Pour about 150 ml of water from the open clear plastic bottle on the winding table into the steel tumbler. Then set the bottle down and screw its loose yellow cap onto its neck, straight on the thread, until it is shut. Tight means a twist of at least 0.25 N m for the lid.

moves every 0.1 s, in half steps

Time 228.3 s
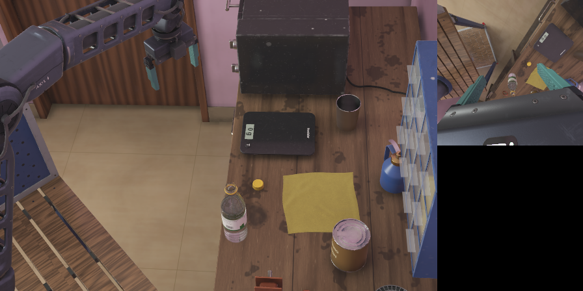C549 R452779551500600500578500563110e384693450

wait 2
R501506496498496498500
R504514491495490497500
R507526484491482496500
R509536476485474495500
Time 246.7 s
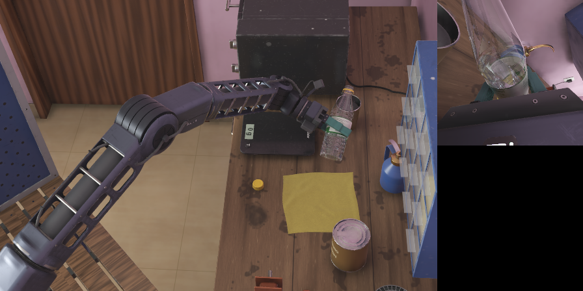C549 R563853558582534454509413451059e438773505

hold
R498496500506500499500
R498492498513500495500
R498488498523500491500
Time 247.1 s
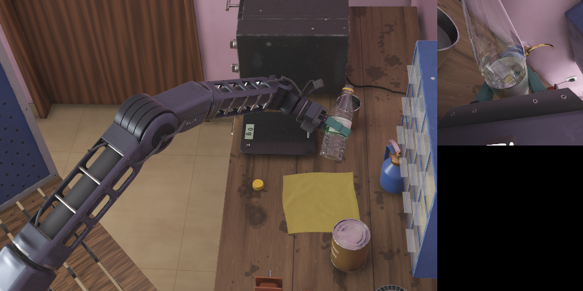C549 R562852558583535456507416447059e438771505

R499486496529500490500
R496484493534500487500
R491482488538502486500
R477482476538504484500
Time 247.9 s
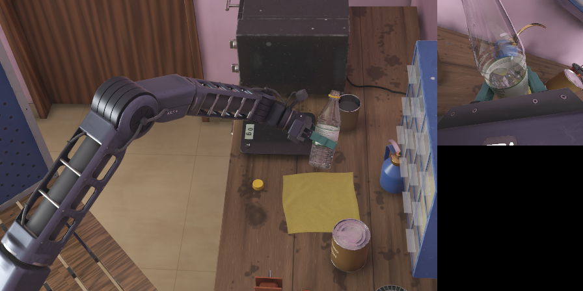C549 R551848547587534464487444418059e430753500

R406498411527524482500
R403498408525524481500
R403500406527524480500
R401500406527524480500
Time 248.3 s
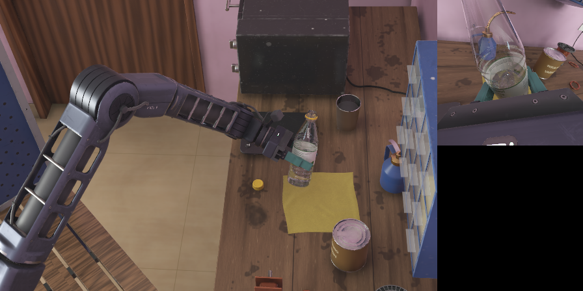C549 R535848531585531457471461413059e422741498

R401500408527524480500
R403500406527524480500
R401502408527524482500
R401500406527524482500
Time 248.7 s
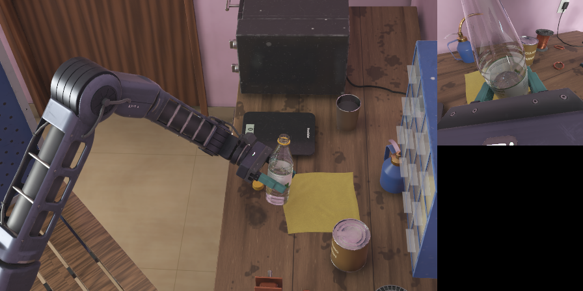C549 R518849515582529451455480413059e415732494

R403502408525524483500
R408506413521522483500
R416514421520520486500
R432526436514514489500
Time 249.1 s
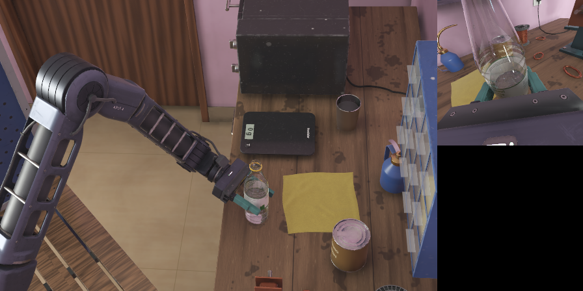C549 R502850500579528445444496417059e409726491

R450536453509510494500
R470544474
R485542489
R495534497
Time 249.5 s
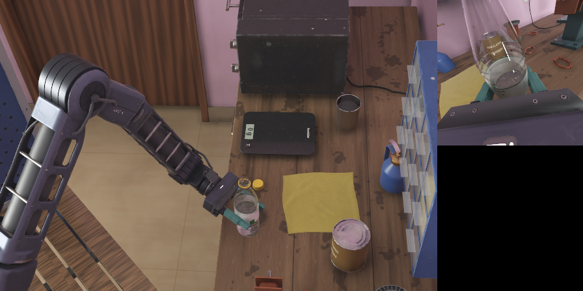C549 R497857495578528443441500419058e410727493

R500522498500500500500
hold
R500504500
hold
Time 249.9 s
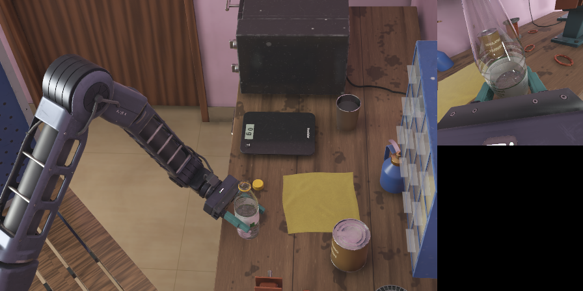C549 R497859495578528443441500419058e411729494

R500500500
hold
R500500500502500500540
R500500500502500500540
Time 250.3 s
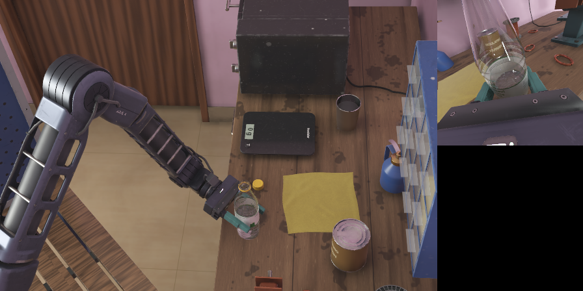C549 R497859495578528443441500419058e411729494

R500500500500500500540
R500500500500500500540
R500500500500500500525
hold
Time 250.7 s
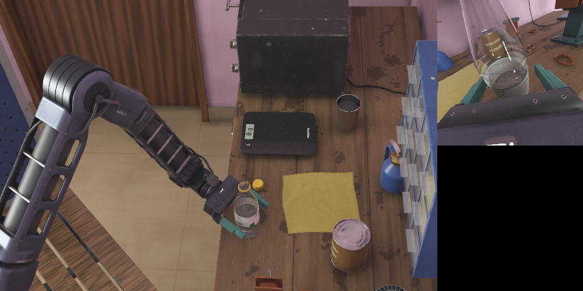C549 R497859495578528443441500419100e411729494

hold
hold
R484492511
R466482525500500500495
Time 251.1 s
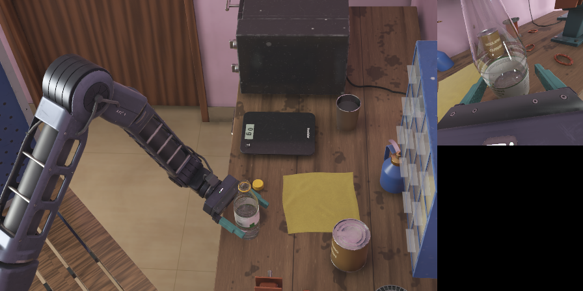C549 R496859496578528443441500419100e411729494

R446466544500500502500
R437454552503500505500
R441438559511500516500
R455424558520500527495
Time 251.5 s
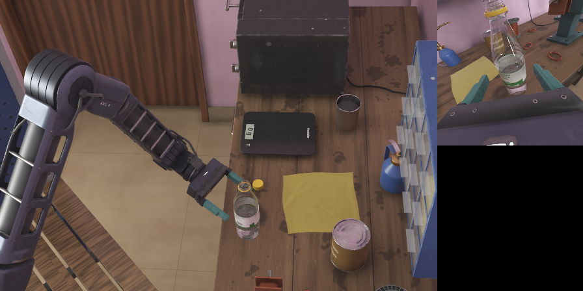C549 R486852504577531444441500419095e404723492

R483414557528500539500
R507414556534500548495
R534428565540502555500
R550452575543500559495
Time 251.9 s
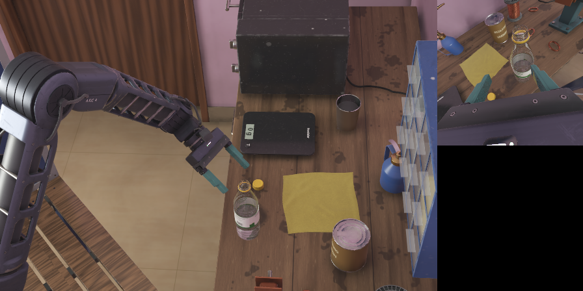C549 R487837516562564454441500419080e401709473

R560490584543500559500
R558528584543498559495e586526464
R551570577543500559500
R540596565545500558495
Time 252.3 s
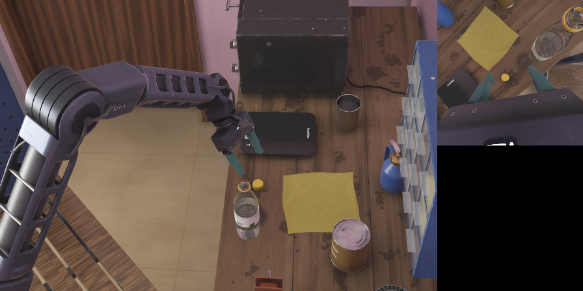C549 R496842530535590474441500419070e413711465

R527614550542500557500
R516616538540500553495
R505602525532500545500
R503578516525500534495
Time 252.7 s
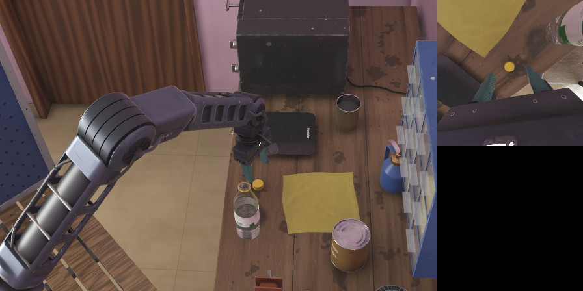C549 R499860536506600495441500419060e436724458

R499548506514500520500
hold
hold
hold
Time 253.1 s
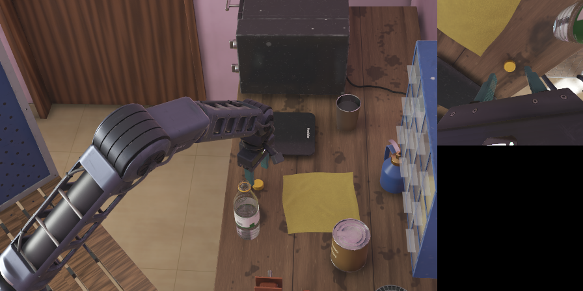C549 R499864537500600500441500419060e442729455

R500502500
hold
hold
R500512500500500500495
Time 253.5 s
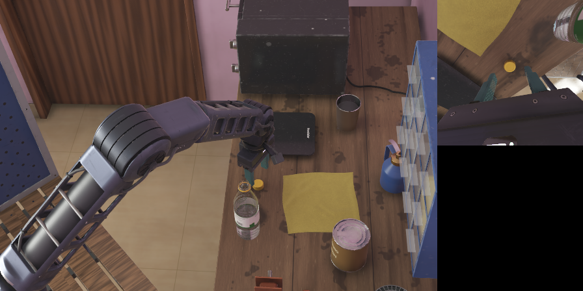C549 R499864537500600500441500419060e442729455

R498526500
R498540500
R498546500
R500546500
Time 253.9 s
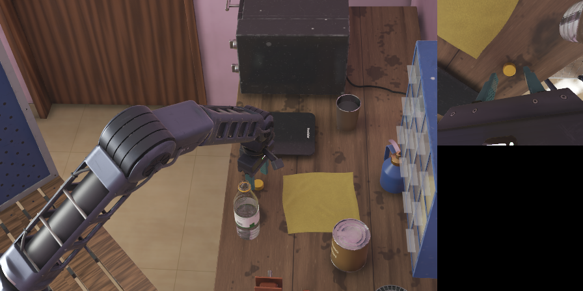C549 R499871537500600500441500419055e444732457

R500540500500500500497
R500530500
R500520500
R500510500
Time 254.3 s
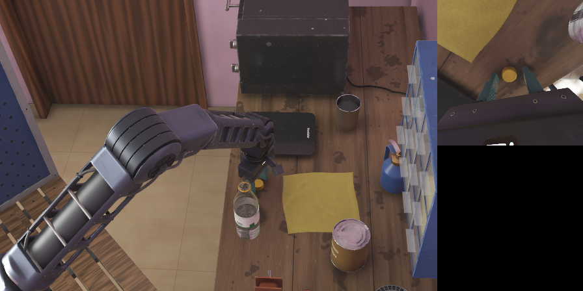C549 R499876537500600500441500419052e446735458

hold
hold
hold
R500500500500500500460
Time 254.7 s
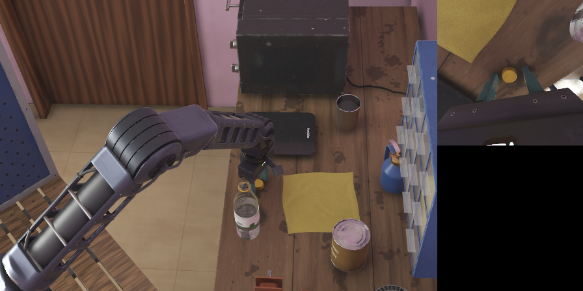C549 R499877537500600500441500419052e447735458

R500500500500500500460
R500500500500500500460
hold
R500500500500500500469
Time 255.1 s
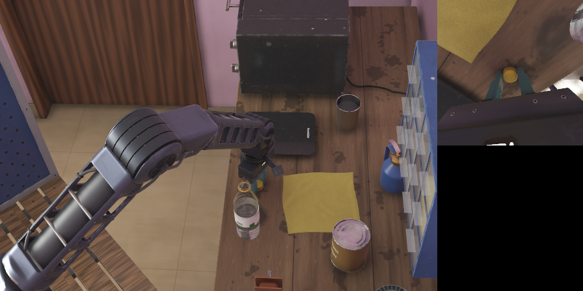C549 R499877537500600500441500419031e447735458

hold
hold
hold
hold
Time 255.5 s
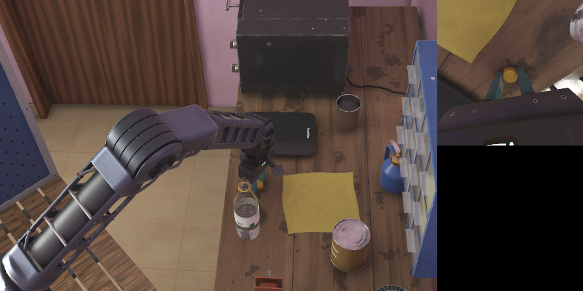C549 R499877537500600500441500419030e447735458

hold
R500484500
R500464498500496500500
R499432494500490500500e477462476
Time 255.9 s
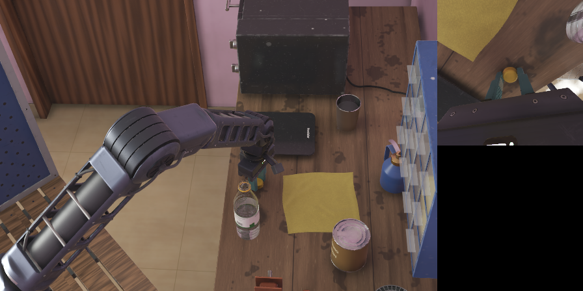C549 R499873537500600500442500418030e446734458

R497406486500480500500e470450463
R496380480500466500500e464440446
R494364471500456500500e462436432
R493354467500446500500e460434425
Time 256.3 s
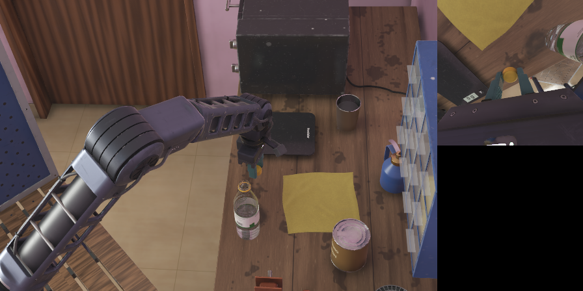C549 R498853533501600500460500408030e440725450

R492352463500442502500e456436423
R492350461500438502500
R492354459500438502500
R489366447500438500500
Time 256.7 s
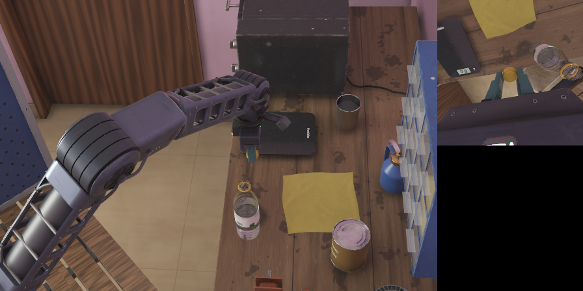C549 R496827526500600500496500400030e432714436

R486388433498440500500
R482420412498440500500
R479450398498442500500
R479482396500450500500
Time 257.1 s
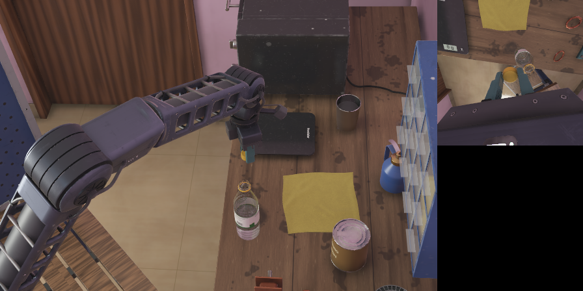C549 R493813511500600500531500405030e423706423

R481502408500458500500
R487518435500472502500
R492524459500484502500
R496524482
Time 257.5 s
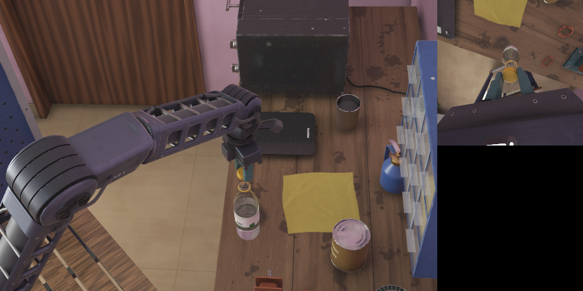C549 R491816500500600500546500411030e418702414

R498520492500498500500
hold
hold
hold
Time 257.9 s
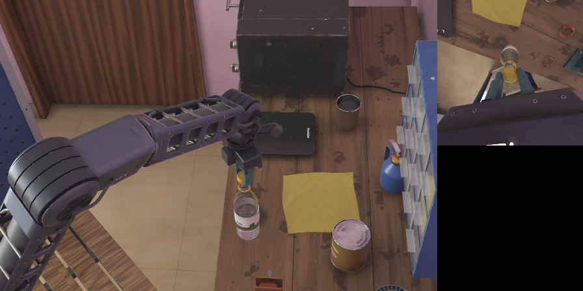C549 R491818499500600500547500412030e419703413

R500510502
R500520502
R500528502
R500528502
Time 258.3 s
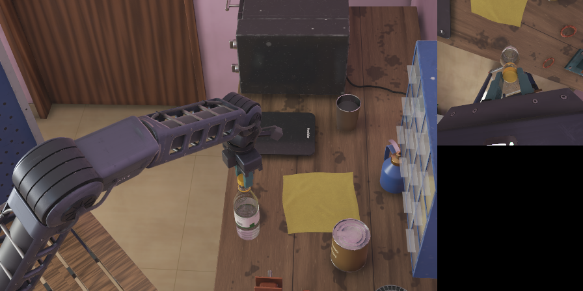C549 R491821500500600500547500412030e421704414

R500524502
R500522500
R500518500
R500516500
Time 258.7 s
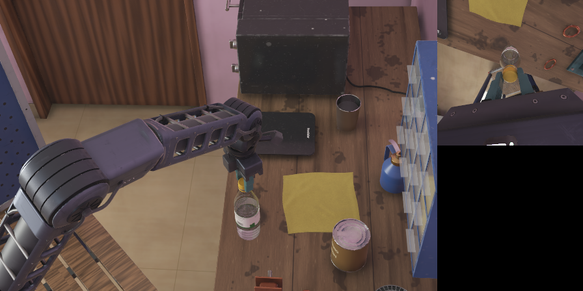C549 R491825500500600500547500412030e423705414

hold
R500508500
hold
hold
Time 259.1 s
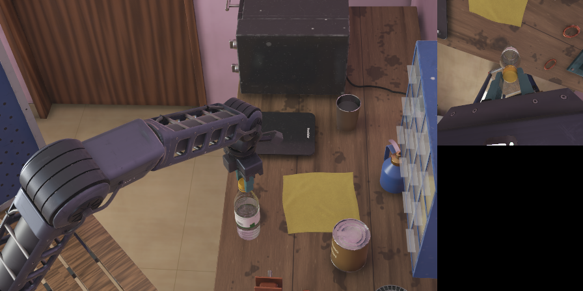C549 R491825500500600500547500412030e423705414

hold
hold
R498510500500512500500
R500510500500534500500
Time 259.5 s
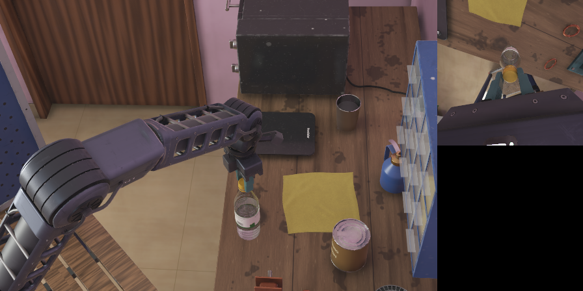C549 R491825500500600500544500410030e423705414

R500510500500560500500
R500510498500578500500
R500510498500588500500
R500510498500594500500
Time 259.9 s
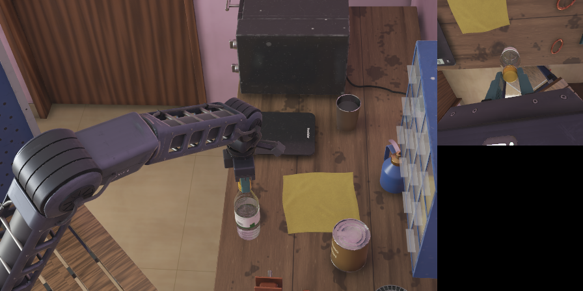C549 R491825500500600500500500400030e420703418

R500510498500596500500
R498510498500596500500
R498510498500594500500
R498510498500594500500
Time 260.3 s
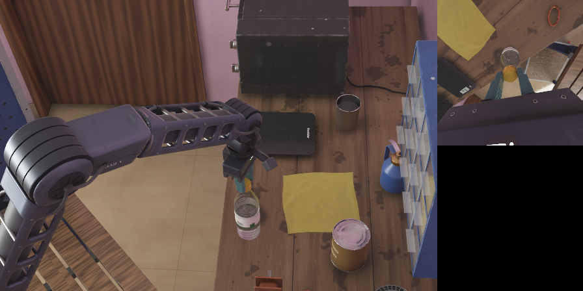C549 R491825500500600500447500415030e416701423

R498510498500596500500
R498510498498596500500
R498510498500596500500
R498510498500594500500
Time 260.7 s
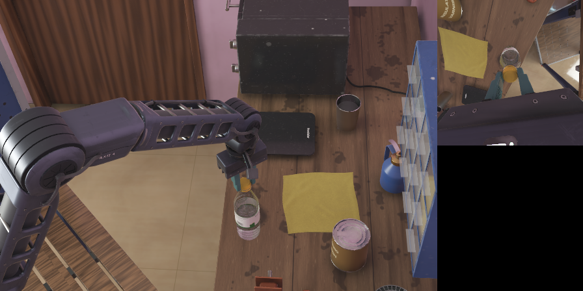C549 R491825499501600500410501457030e412700428

R498510498500596500500
R498510498498596502500
R498510498500596502500
R498510498500594502500
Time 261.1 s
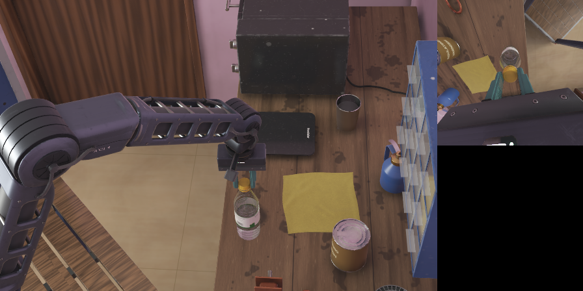C549 R491825499500600500401500513030e410699432

R498508498500594500500
R498510500498596500500
R498510500500596502500
R498510500500596502500
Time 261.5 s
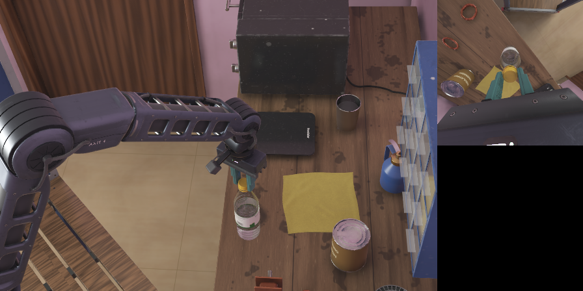C549 R491826499500600500423500564030e407699435

R498510500500594502500
R496510501500596500500
R498510500500596502500
R498510500500596502500
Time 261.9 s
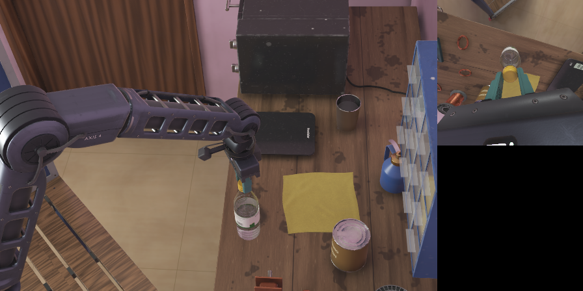C549 R490826500501600500463500593030e405698439

R498510500500594502500
R498510500500594500500
R498510500500596500500
R498510502500596502500
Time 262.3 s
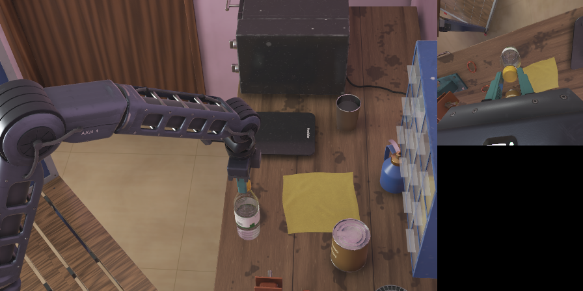C549 R490826500500600500525500597030e403698442

R498510502500586502500
R498510500500570500500
R498510500500546500500
hold
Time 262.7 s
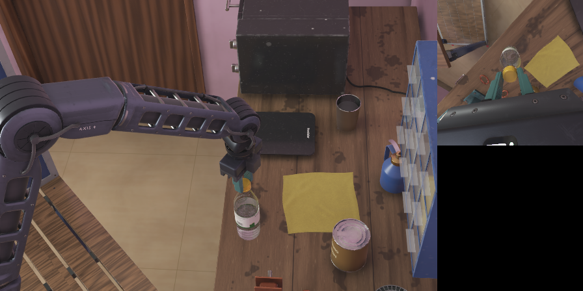C549 R490826500500600500560500580030e401698445

R498510500500510502500
hold
hold
R500500500500500500500
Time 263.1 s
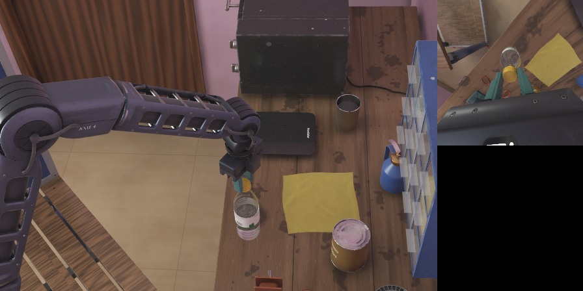C549 R490826500500600500562500579030e401698446

R500500500500500500510
R500500500502500500508
hold
hold
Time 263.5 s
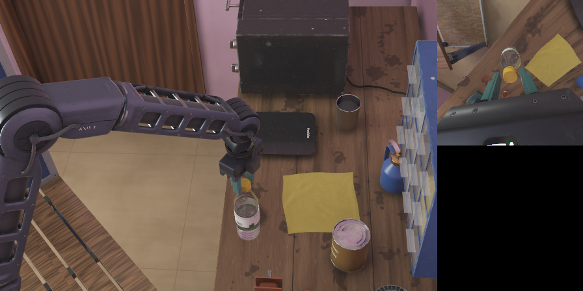C549 R490826500500600500562500579038e401698445

R500496500
R500482500
R502470500
R502472500
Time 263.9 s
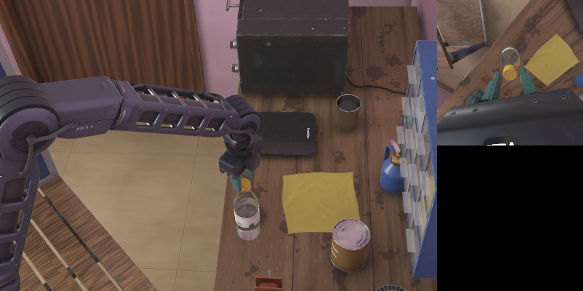C549 R490823500500600500562499579038e400697445

hold
hold
hold
R500500500500500500475
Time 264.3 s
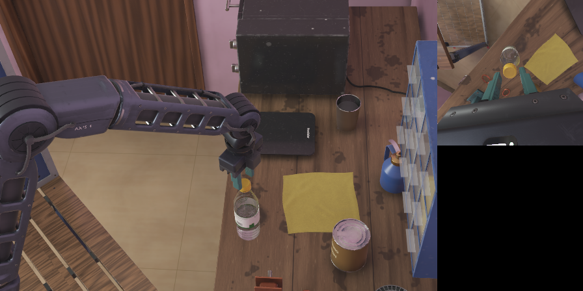C549 R491822500500600500562500579038e399697444

hold
hold
hold
hold
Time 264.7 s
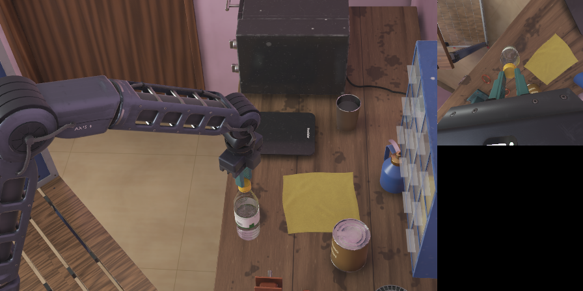C549 R491822500500600500562500579013e399697444

hold
hold
hold
hold
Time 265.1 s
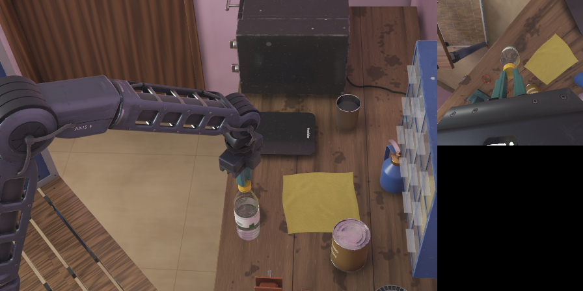C549 R491822500500600500562500579013e399697444

hold
R500506498
R500516498
R500524498
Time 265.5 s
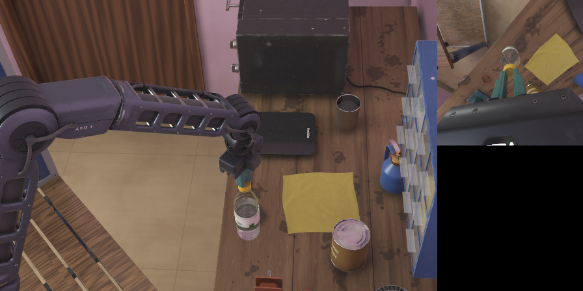C549 R491823500500600500562499579013e400697444

R500524500
R500526500
R500530500
R498532500
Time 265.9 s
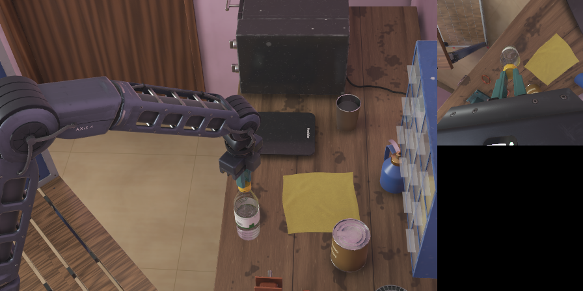C549 R491823500501600501562499579014e400697444

R498534500
hold
hold
R500534500498506502500
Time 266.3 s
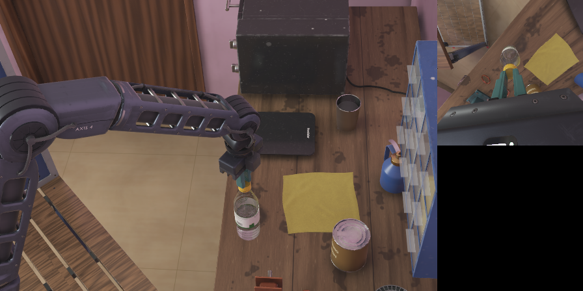C549 R491823500501600500562499579014e400697444

R500536500498518502500
R500536500500528502500
R498536500500534500500
R498536500500536500500
